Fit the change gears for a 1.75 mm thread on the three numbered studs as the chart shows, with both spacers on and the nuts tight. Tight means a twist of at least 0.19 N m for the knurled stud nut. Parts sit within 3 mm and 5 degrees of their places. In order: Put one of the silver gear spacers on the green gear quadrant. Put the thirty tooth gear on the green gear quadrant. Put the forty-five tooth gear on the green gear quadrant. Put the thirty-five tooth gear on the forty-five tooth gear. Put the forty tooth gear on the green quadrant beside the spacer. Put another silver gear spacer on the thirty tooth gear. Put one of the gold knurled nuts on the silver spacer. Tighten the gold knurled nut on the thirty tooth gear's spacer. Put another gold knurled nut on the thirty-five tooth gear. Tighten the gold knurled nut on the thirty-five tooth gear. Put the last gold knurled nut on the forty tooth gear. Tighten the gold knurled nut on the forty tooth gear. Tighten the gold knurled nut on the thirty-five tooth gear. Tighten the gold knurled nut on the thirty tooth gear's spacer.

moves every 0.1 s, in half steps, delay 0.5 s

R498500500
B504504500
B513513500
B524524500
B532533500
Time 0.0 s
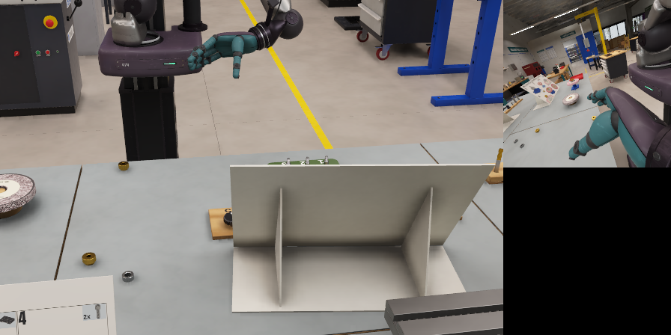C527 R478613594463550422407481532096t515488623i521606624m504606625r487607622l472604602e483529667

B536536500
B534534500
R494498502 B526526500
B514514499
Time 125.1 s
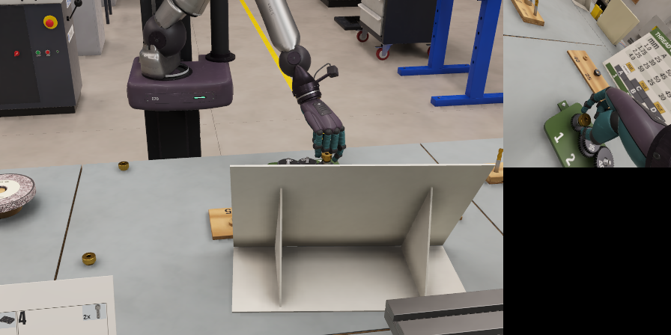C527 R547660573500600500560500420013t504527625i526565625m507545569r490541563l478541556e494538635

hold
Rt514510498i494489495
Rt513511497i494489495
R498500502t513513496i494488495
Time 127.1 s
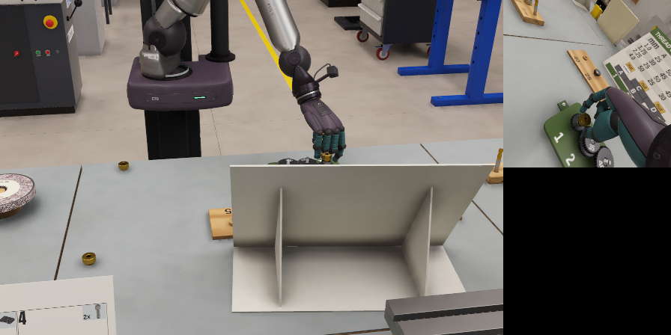C527 R546660572500600500560500420008t500530625i529562626m507545569r490541563l478541556e494539635

Rt514509498
Rt513511497i495489495
Rt513512496i494488495
Rt513514496
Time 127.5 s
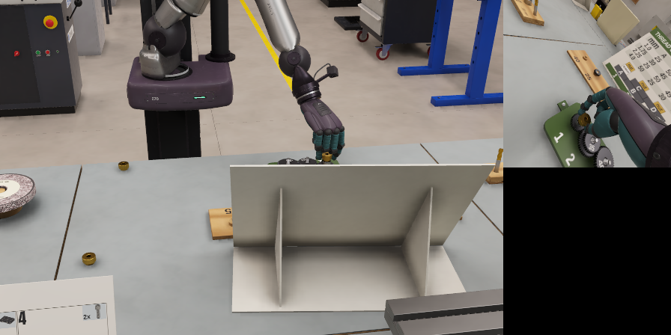C527 R546660572500600500560500420001t502535624i528557625m507545569r490541563l478541556e494539635

Rt512515495i495487494
Ri496486495
Rt509517495
Rt503499500i497502500
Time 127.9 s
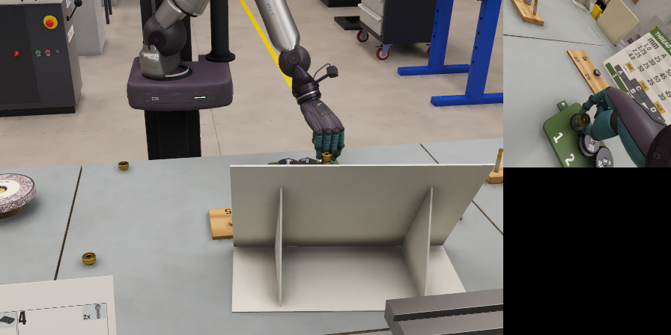C527 R546660572500600500560500420006t506531625i525559625m507545569r490541563l478541556e494539634

Rt501496500i499504500
Rt500496499i500505499
Rt496498499i504503499
Rt490501500i510500500
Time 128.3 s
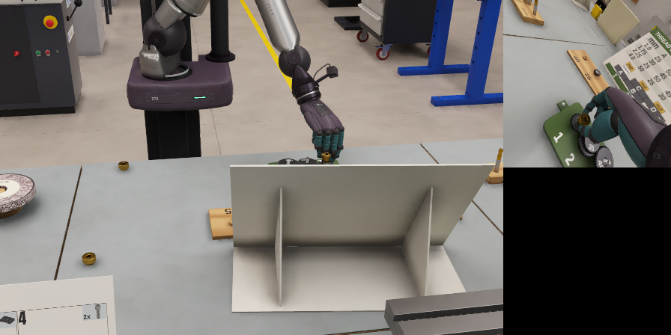C527 R546660572500600500560500420010t513529625i517562625m507545569r490541563l478541556e494539635

Rt486505500i513495501
Rt488507500i512493500
Rt496509499i505491499
Rt505512499i497489497
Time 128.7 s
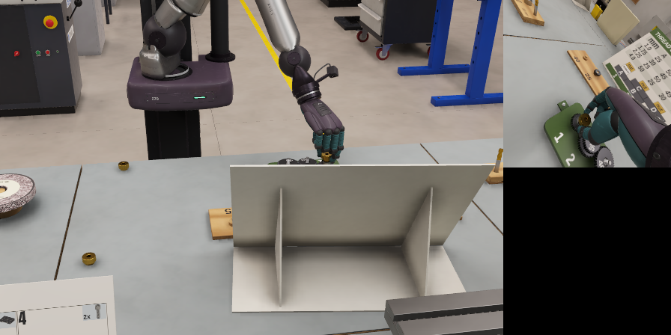C527 R547660572500600500560500420015t514525625i516566625m507545569r490541563l478541556e494539635

Rt511515498i492485496
Rt513510500i493489497
Rt513509499
hold
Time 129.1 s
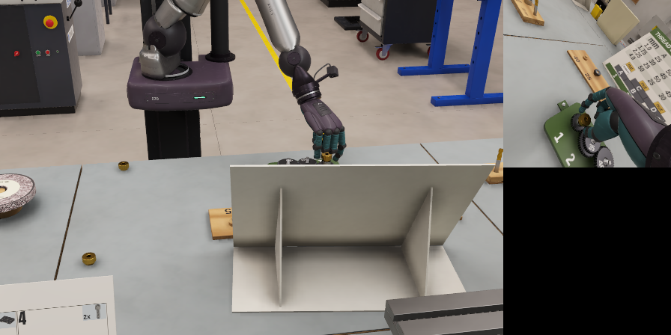C527 R546660572500600500560500420008t500530625i530561625m507545569r490541563l478541556e494539635

Rt512511497i494489495
Rt513512496
Rt513513496i494488494
Rt512515495i495487494
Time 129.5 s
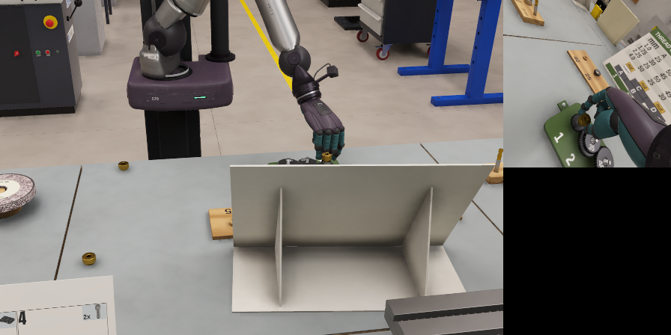C527 R547660572500600500560500420003t503533625i527558625m507545569r490541563l478541556e494539635

Rt511516495
Ri497486495
Rt503500500i496501500
Rt501498499i497503500
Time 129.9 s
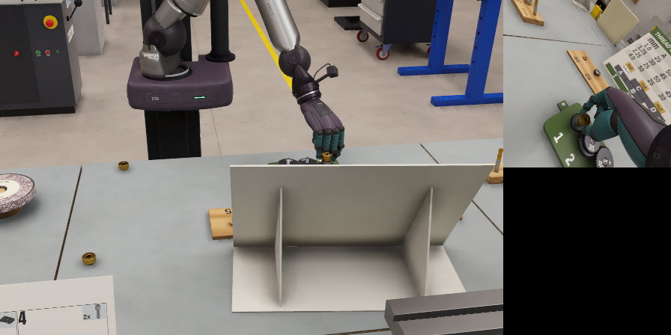C527 R546660572500600500560500420007t508530625i523560626m507545569r490541563l478541556e494538635

Rt500496499i499505500
Rt498497500i502504500
Rt493500500i508501500
Rt488504500i513497500
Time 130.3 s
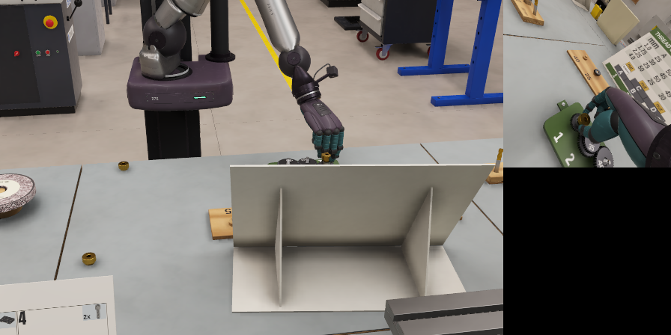C527 R546660572500600500560500420010t514529625i517562625m507545569r490541563l478541556e494539635

Rt486507500i513493500
Rt492508500i508492500
Rt501511499i500490498
Rt510514498i494486496
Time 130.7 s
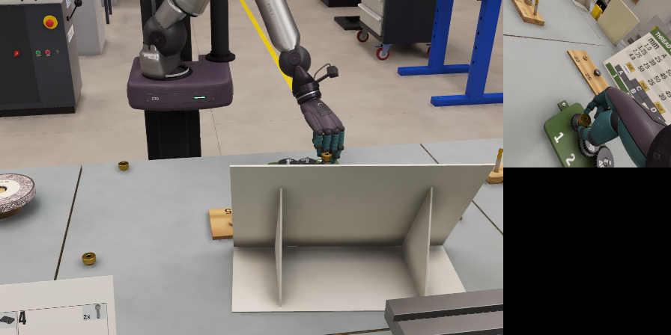C527 R547660572500600500560500420016t513525625i516567625m507545569r490541563l478541556e494539635

Rt512514498i492485495
Rt513509499i493489496
hold
Rt514509498i494489495
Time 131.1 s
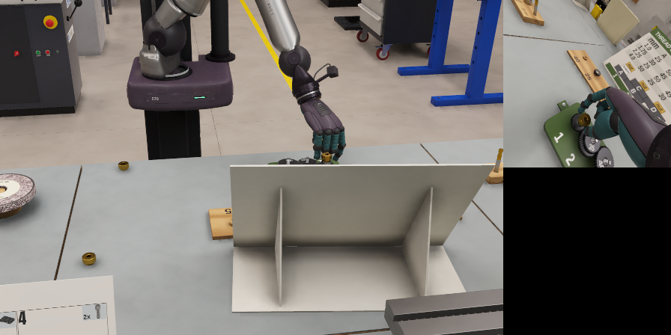C527 R546660572500600500560500420006t499532625i531560626m507545569r490541563l478541556e494539635

Rt513511497i494489495
Rt513512496i494488494
Rt512514495i494487494
Rt512515495
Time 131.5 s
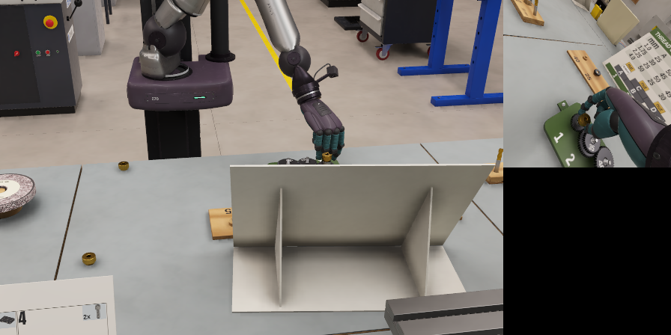C527 R546660572500600500560500420002t503534625i527558626m507545569r490541563l478541556e494539635

Rt510516495i497486495
hold
Rt502499500i498502500
Rt500496500i499505500
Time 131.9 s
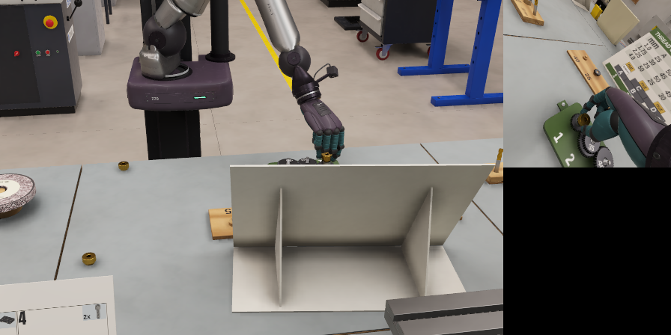C527 R546660572500600500560500420008t508530625i522561626m507545569r490541563l478541556e494539634

Ri500505500
Rt495498500i505503500
Rt489502500i511498500
Rt486506500i514494500
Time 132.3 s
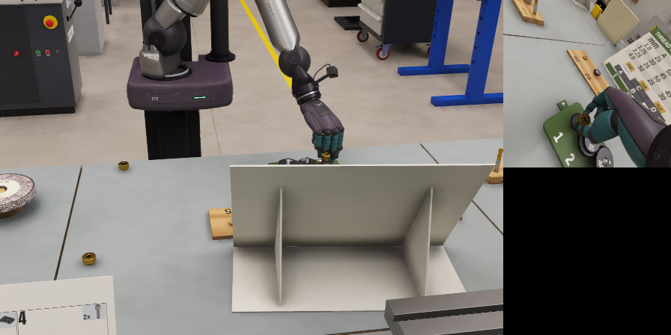C527 R546661572500600500560500420010t515529625i516562625m507545569r490541563l478541556e494539635

Rt489508499i510492499
Rt497510499i503491499
Rt506513499i495488497
Rt511514498i492486496
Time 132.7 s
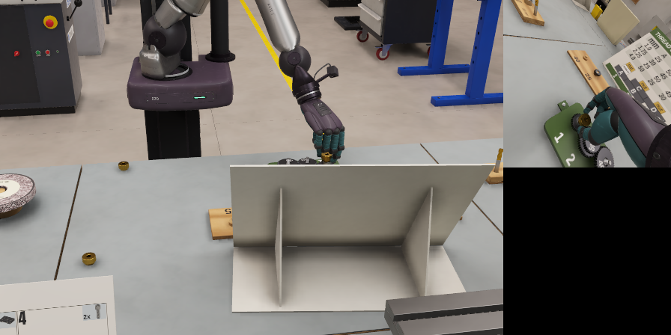C527 R547660573500600500560500420016t512525625i518567625m507545569r490541563l478541556e494539635

Rt514509499i494489496
Ri495489496
Ri495489496
Rt513511497i494489495
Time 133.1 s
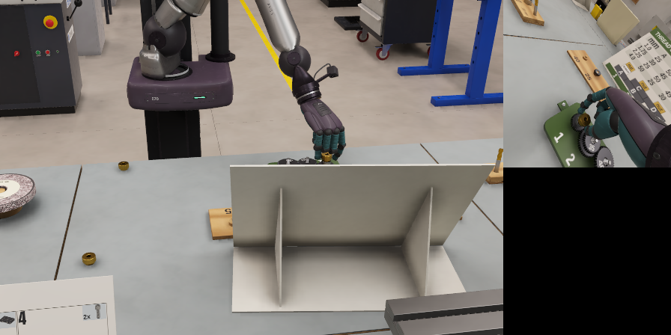C527 R546660572500600500560500420002t501534624i529557625m507545569r490541563l478541556e494539635

Ri493488494
Rt513513495
Ri495487494
Rt511516495i496486495
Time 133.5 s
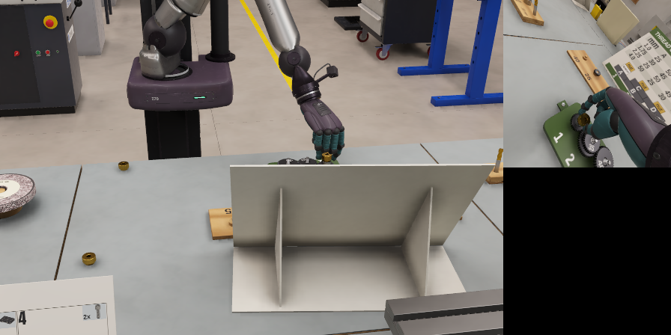C527 R546660572500600500560500420003t504533625i527558625m507545569r490541563l478541556e494539635

hold
Rt503500500i497501500
Rt501497499i500504500
Rt500496499i500505500
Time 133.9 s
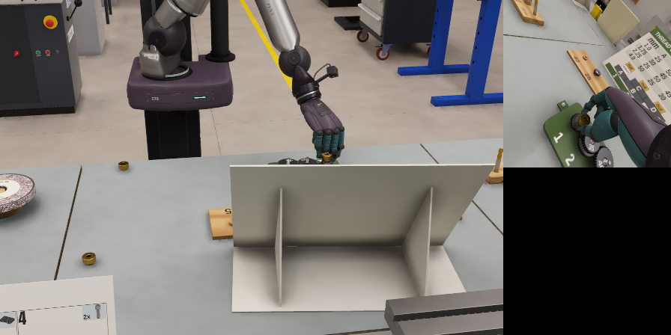C527 R546660572500600500560500420008t509530625i521561625m507545569r490541563l478541556e494539634

Rt497498500i503503500
Rt491500500i508500500
Rt487504500i513496500
Rt487507500i513493500
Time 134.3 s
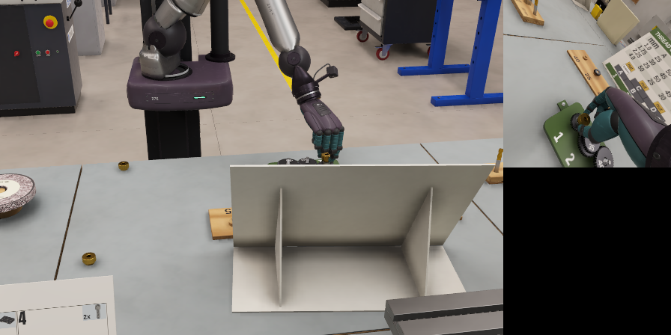C527 R546660572500600500560500420011t514528625i515563625m507545569r490541563l478541556e494539635

Rt494509500i507492500
Rt503512499i499489498
R498500502t511515498i493486495
Rt512514498i492486495
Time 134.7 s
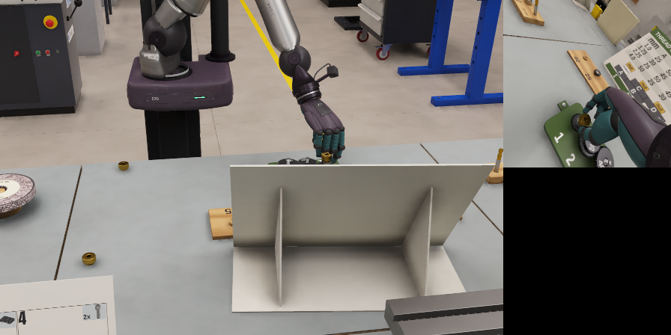C527 R547660572500600500560500420015t509525625i521566625m507545569r490541563l478541556e494539635

Rt513509499i493489496
Ri494490496
Rt513510498i494489495
Rt513511497i494489495
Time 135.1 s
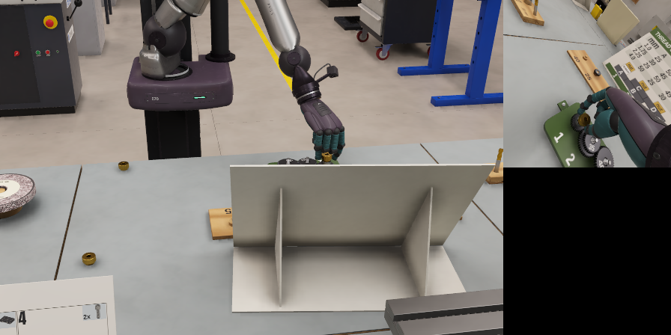C527 R546660572500600500560500420001t501535624i530557625m507545569r490541563l478541556e494539635

Rt513512496i494488495
Rt513514495i495487494
Rt512515495i496486495
Ri497486495
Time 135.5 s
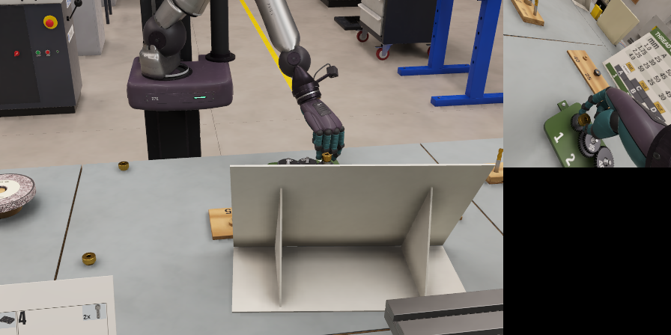C527 R546660572500600500560500420004t504533625i526558626m507545569r490541563l478541556e494539635

R498498502t509517495
Rt502498500i498503500
Rt501496500i500505500
Rt498496500i502505500
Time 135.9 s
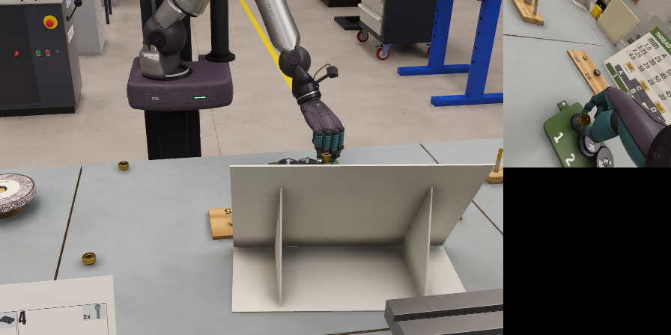C527 R546661572500600500560500420009t510529625i520561625m507545569r490541563l478541556e494539635

Rt493499500i506502500
Rt487503500i511498500
Rt486507499i513494499
Rt490508499i509492499
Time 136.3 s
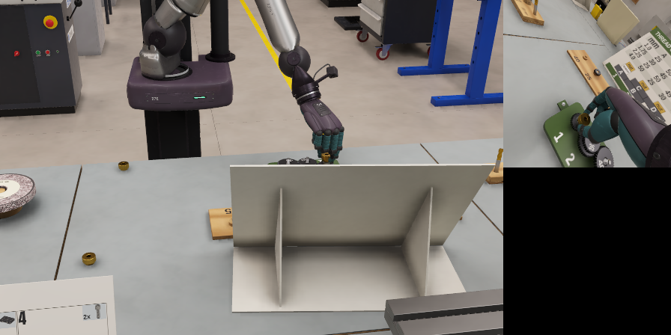C527 R546661572500600500560500420012t515527625i515564626m507545569r490541563l478541556e494539635

Rt500510500i502490499
Rt508513499i495487497
Rt512514498i492485496
Rt513509499i493489496
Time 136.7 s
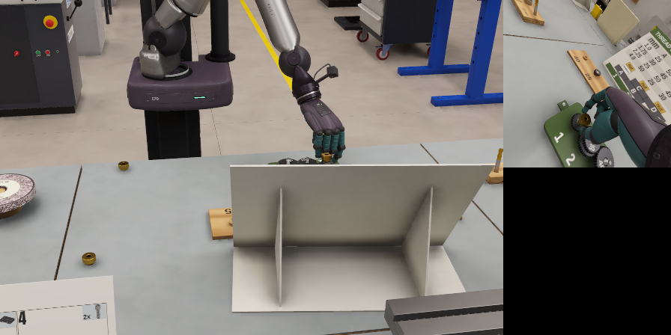C527 R546661572500600500560500420014t506526625i524566626m507545569r490541563l478541556e494539635

Rt513508499
Rt513509498i494489495
Rt513511497
Rt512512496i494488494
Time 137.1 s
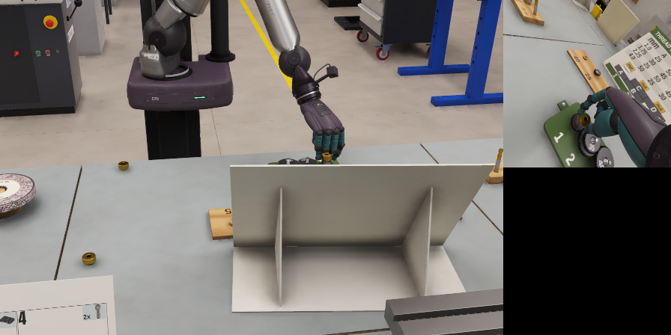C527 R546661572500600500560500420001t501535625i529557625m507545569r490541563l478541556e494539635

Rt512514495
Rt511515495i495487494
Rt511516495i497486495
hold
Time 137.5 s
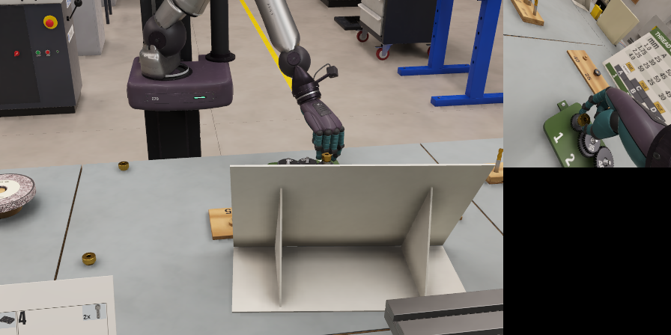C527 R546660572500600500560500420005t505532625i525559626m507545569r490541563l478541556e494539635

Rt502500499i498501500
Rt500496499i499504500
Ri500505500
Rt496498500i504503500
